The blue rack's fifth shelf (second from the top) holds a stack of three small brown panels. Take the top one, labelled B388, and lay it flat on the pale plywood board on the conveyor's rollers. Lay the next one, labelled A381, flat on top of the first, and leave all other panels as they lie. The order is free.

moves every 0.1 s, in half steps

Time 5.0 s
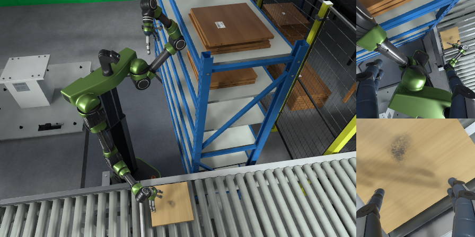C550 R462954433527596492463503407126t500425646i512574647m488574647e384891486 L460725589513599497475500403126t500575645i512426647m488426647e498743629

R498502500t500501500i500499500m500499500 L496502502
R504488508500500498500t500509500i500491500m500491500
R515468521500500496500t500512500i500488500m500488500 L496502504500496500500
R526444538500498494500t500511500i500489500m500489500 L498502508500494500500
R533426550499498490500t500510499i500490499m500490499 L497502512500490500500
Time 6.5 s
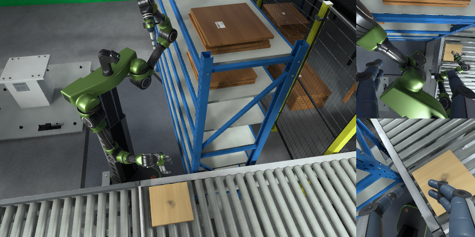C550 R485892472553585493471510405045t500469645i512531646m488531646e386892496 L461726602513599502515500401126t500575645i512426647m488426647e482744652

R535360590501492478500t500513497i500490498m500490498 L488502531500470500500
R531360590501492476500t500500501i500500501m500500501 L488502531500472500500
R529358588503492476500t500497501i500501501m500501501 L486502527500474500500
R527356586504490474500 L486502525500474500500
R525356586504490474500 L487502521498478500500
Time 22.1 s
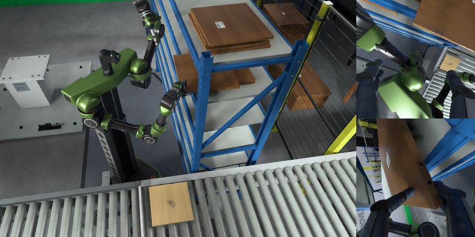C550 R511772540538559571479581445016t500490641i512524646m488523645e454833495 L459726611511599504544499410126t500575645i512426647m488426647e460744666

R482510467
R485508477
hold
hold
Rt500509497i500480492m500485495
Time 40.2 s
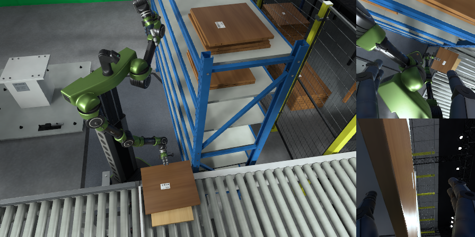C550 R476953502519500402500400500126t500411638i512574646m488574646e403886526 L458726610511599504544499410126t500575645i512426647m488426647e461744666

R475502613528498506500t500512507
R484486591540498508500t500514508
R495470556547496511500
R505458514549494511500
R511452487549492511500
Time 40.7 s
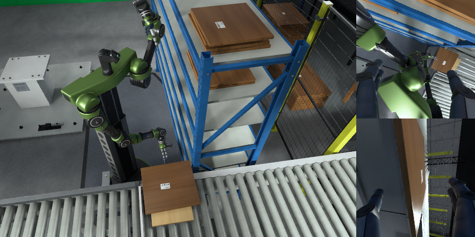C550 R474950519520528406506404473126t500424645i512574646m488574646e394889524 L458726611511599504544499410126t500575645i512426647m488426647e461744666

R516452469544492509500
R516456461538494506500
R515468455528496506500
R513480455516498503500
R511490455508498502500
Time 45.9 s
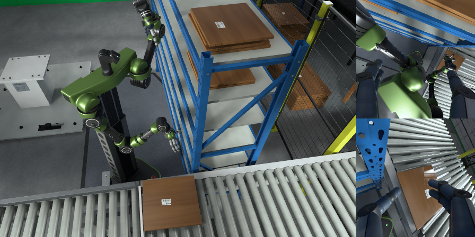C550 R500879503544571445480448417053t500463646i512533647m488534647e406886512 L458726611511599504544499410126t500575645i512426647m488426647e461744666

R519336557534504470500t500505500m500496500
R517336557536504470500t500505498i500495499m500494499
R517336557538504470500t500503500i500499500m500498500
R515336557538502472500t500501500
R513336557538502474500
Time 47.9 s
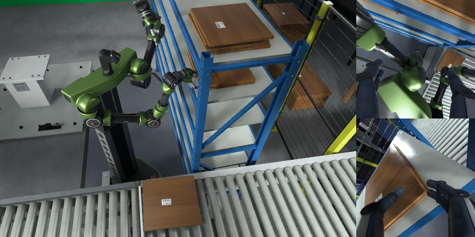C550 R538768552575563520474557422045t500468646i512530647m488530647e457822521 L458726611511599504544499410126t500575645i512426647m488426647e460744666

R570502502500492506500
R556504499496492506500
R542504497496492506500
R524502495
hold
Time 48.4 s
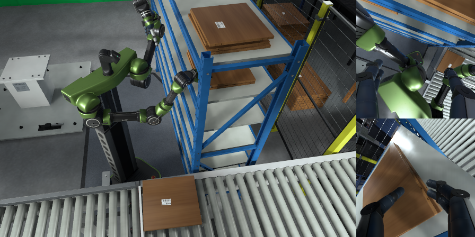C550 R550768552571567524476554419045t500468646i512530647m488530647e459812519 L458726611511599504544499410126t500575645i512426647m488426647e460744666

hold
hold
hold
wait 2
R494502500
R492502500
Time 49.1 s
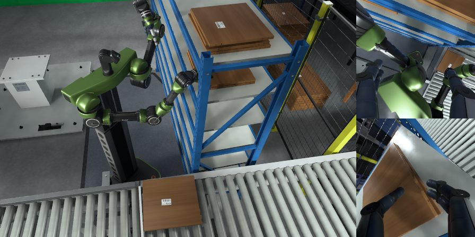C550 R551768552571567524476554419045t500468646i512530647m488530647e459812519 L458726611511599504544499410126t500575645i512426647m488426647e460744666

hold
hold
hold
R494512502
R496522504
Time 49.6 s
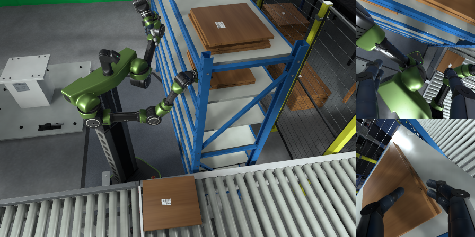C550 R550769552571567524476554419045t500468646i512530647m488530647e459813519 L458726611511599504544499410126t500575645i512426647m488426647e460744666

R495528512
R493522520
R489514523
R481506523502500502500
R472502526504500502500
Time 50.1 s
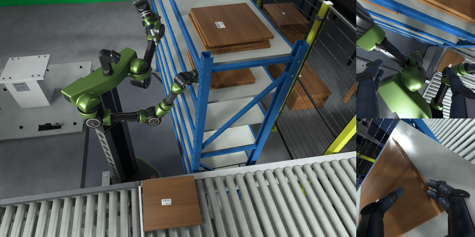C550 R549772556571567524476554420045t500468646i512530647m488531647e458817521 L458726611511599504544499410126t500575645i512426647m488426647e460744666

R464500528506500502500
R458500535510498505500
R453500543514498507500m500495499
R451498549515498509500m500494499
R451498551517498511500
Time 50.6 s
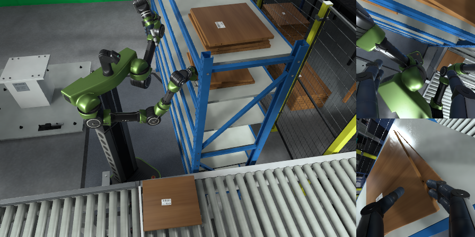C550 R541772564568567530474559424047t500468646i512530647m488534647e456820525 L458726610511599504544499410126t500575645i512426647m488426647e460744666

R453498551517498511500m500493499
R455500551517498513500
R457500551517498515500m500492498
R459500552517498517500m500492498
R461500554517498517500m500492498
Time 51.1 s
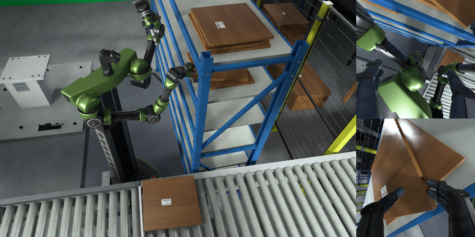C550 R533772574560570539469565431045t500468646i512530647m488531646e455822530 L458726610511599504544499410126t500575645i512426647m488426647e460744666

R461500552517500517500
R452502529513500513500m500493499
R444506505511500511500
R437512488515500513500
R434518490521498517500
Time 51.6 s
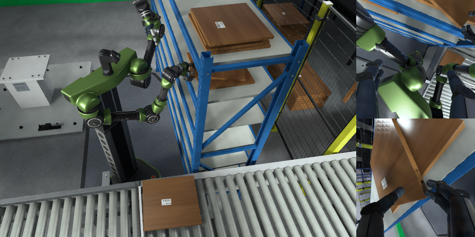C550 R523773578553571546462569438043t500468646i512530647m488526645e454825532 L458726611511599504544499410126t500575645i512426647m488426647e460744666

R440526504521498517500m500501501
R447526519517498515500m500504501
R465520520m500505501
hold
hold
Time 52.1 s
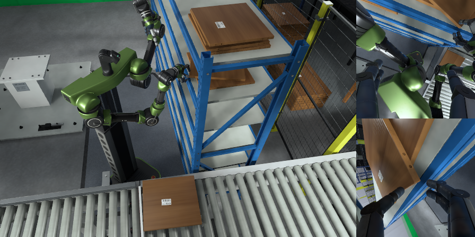C550 R515777581547570553457571444044t500468646i512530647m488529646e451832533 L458726611511599504544499410126t500575645i512426647m488426647e460744666

R494502502
hold
hold
hold
hold
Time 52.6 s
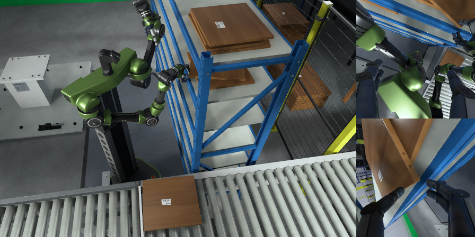C550 R515777581547571553457571444045t500468646i512530647m488530646e451832533 L458726610511599504544499410126t500575645i512426647m488426647e460744666

R496500498
hold
hold
R510502503
R526504508502500500500
R535506512502500502500
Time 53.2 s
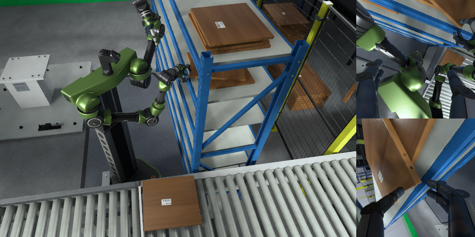C550 R517777581547570553457571444045t500468646i512530647m488530646e452831532 L458726611511599504544499410126t500575645i512426647m488426647e460744666

R535506516
R533504518
R527504520502502500500
R523502519
R519502517
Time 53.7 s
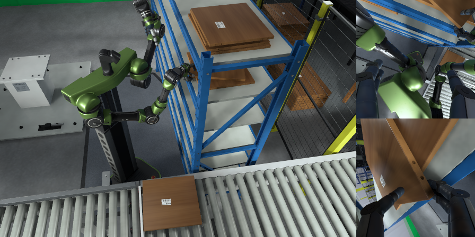C550 R525778585546571554455571445045t500468646i512530647m488530646e452828534 L458726611511599504544499410126t500575645i512426647m488426647e460744666

R517500515
R513500513
R507500508
hold
hold
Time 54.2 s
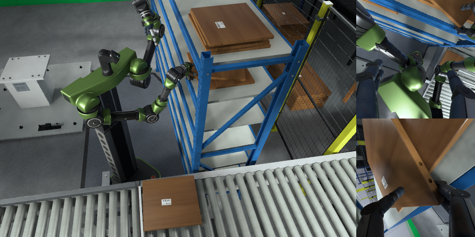C550 R527778587546570554455571446046t500468646i512531647m488532646e452827535 L458726610512599504544499410126t500575645i512426647m488426647e460744666

Rt500505500m500500501
hold
Rt500506500
Rt500506500i500499500
Rt500506500
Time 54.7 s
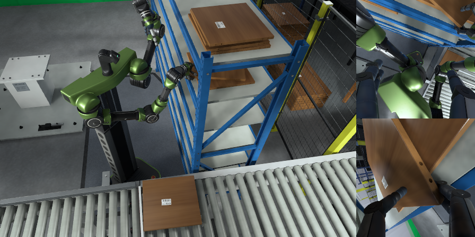C550 R528778588546570554455571446041t500474646i512532647m488533646e452827535 L458726611511599504544499410126t500575645i512426647m488426647e461744666

Rt500506500i500499500
Rt500506500
Rt500506500
Rt500506500
Rt500506500
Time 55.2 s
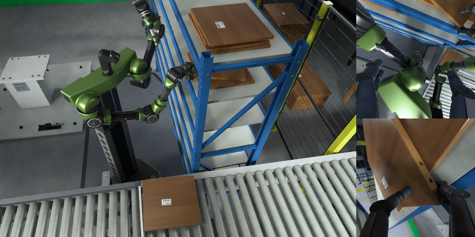C550 R528778588547570554455571446032t500483646i512532647m488533646e452827535 L458726610511599504544499410126t500575645i512426647m488426647e461744666

Rt500505498i500495499m500496500
Rt500514493i500486497m500487498
Rt500522488i500479495m500479495
Rt500522488i500478494m500477494
hold
hold
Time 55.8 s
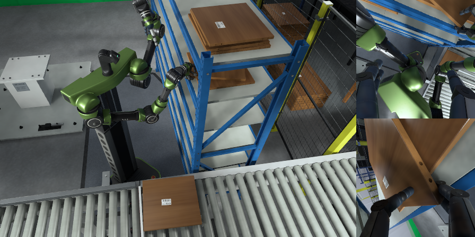C550 R528778587548569555456573447023t500488643i512528646m488529645e452828534 L458726610511599504544499410126t500575645i512426647m488426647e461744666

R496496496i500481495m500481496
R493490488496496504500
R486484473496494502500
R477480456496492502500
R466482436498490500500
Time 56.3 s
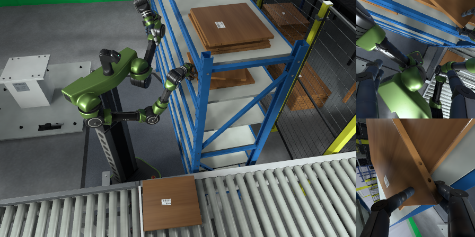C550 R528777585547568557458574447021t500489642i512527646m488528645e453828532 L459726611511599504544499410126t500575645i512426647m488426647e460744666

R457482419498488500500t500518491
R452488407500486498500
R452490403500484498500t500516493i500481494
R454494401500484498500
R454490403500484500500
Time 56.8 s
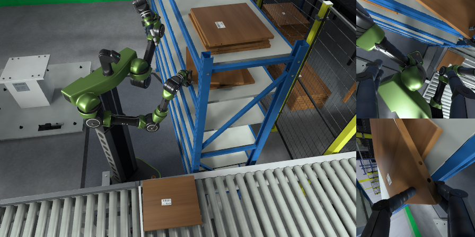C550 R520775567543564563465577446017t500493641i512527646m488528646e454832518 L458726610511599504544499410126t500575645i512426647m488426647e460744666

R456492405498484500500t500512494m500482494
R455494409498484500500
R457496413498484500500
R459496417498484502500
R463496424498486502500t500511495i500480493
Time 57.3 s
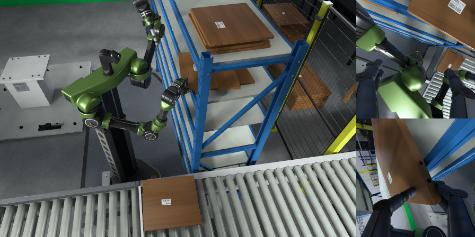C550 R512775548537563569472578443017t500493641i512527646m488527646e454834502 L458726611511599504544499410126t500575645i512426647m488426647e459744666

R466498432498488502500
R470502440498490500500
R473506450496490500500t500510496m500481494
R476508460
R480512469496494502500
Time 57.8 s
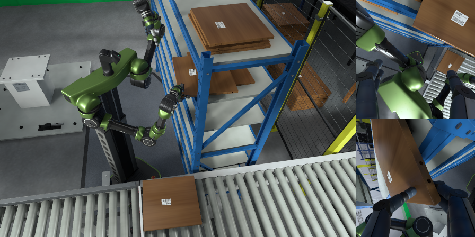C550 R507776536532563571477578442017t500493641i512527646m488527646e452835492 L459726610511599504544499410126t500575645i512426647m488426647e460744666

hold
R489504487
hold
hold
hold
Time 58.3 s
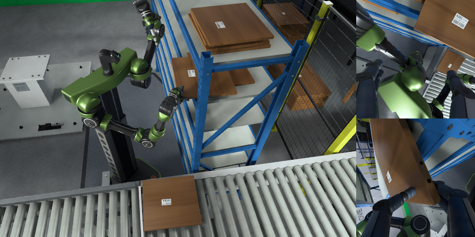C550 R506777534531562572477579443017t500493642i512527646m488527646e451837490 L459726611511599504544499410126t500575645i512426647m488426647e460744666

R486498495
R478498495t500510496m500481493
R472498492
R470498492
R478502493
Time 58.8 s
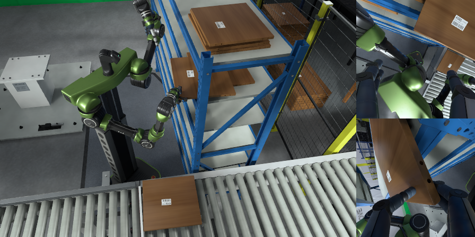C550 R503777534532562572477579443017t500492642i512527646m488527646e451838489 L458726611511599504544499410126t500575645i512426647m488426647e460744666

R486510497t500507498i500485495m500486496
R490510497t500502500i500495499m500495499
Rt500500499i500501500m500501500
R494508500t500499499i500503500m500503500
Rt500499499i500504500m500504500
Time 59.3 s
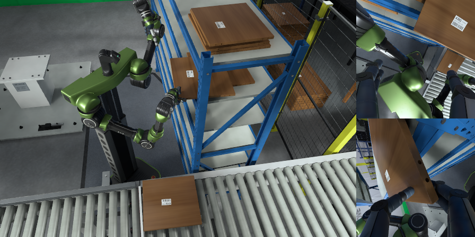C550 R502778533531563571477578441022t500489642i512528646m488528646e450838489 L458726610511599504544499410126t500575645i512426647m488426647e460744666

Rt500498500i500505500m500505500
Rt500483502i500506500m500506500
Rt500478502i500503500m500503500
Rt500478502i500499500m500500501
Rt500492501i500497500m500497500
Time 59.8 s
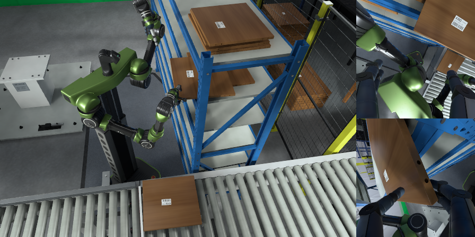C550 R502779533530564571477577440049t500466644i512532646m488533646e451838489 L458726611511599504544499410126t500575645i512426647m488426647e460744666

R494502498t500500501m500497500
R483502487m500498500
R472502472
R464502462
R463502456
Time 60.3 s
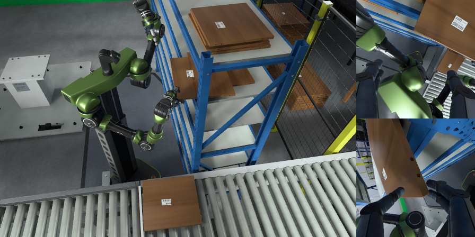C550 R498779529530564571477577440044t500469645i512530646m488530646e450839486 L458726611511599504544499410126t500575645i512426647m488426647e460744666

R463500456
R462500462498500496500
R460504492481502477500
R458510523463504456500
R461514548448508441500
